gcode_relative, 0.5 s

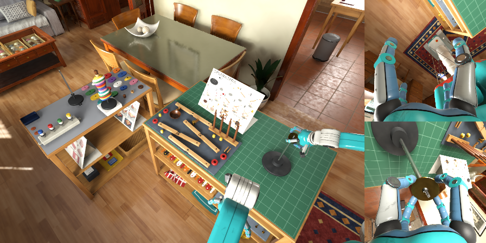R 392 -610 274, 52 -32 -79, 69 -39 61, 54, tips 0 -33 124, 34 0 124, 0 34 124, -34 0 124. L 418 -14 428, 0 0 -100, -1 -100 0, 126, tips 0 73 123, 73 0 123, 0 -73 123, -73 0 123. Base. Camera 385 222 1133, 45 -47 -76, -74 -67 -2

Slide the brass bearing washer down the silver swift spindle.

T1 G91 G1 X0.0 Y0.0 Z0.0 A0.0 B0.0 C0.0 S36.0
T1 M100 (thumb) 0.0 8.9 -4.0
T1 M100 (index) -14.5 0.0 -5.8
T1 M100 (middle) 0.0 -15.9 -5.7
T1 M100 (ring) 15.1 0.0 -5.8
